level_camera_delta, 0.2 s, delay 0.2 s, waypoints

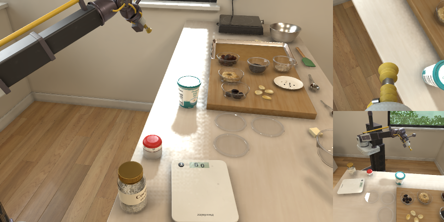R -69 355 1108, 48 72 50, 86 -27 -43, 40. Camera 629, 0 56 83, 100 0 0

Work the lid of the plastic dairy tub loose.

R560540430494513493500
